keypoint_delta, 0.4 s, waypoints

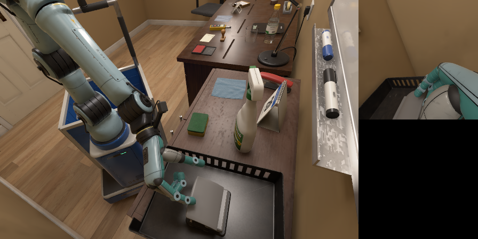R -27 441 166, 74 61 -28, -33 -4 -94, 59, tips 23 -13 147, 22 86 151, 6 40 106, -11 37 101, -32 68 134. Camera 1336, -10 74 67, 99 13 0

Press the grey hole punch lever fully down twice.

R499511500499499496502500505t500500500i502494499m500500500r500500500l499502500
